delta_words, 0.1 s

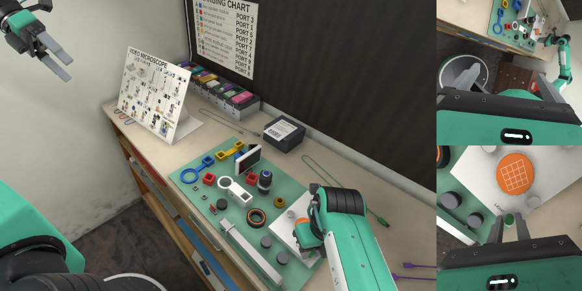R 216 603 248, -1 100 0, 99 1 17, 24. L -383 244 552, 61 76 -22, 57 -62 -54, 110. Camera 651, -2 68 73, 100 3 0

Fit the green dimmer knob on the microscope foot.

R near 1 tipaway 0 open 7 L left 1 tipaway 0
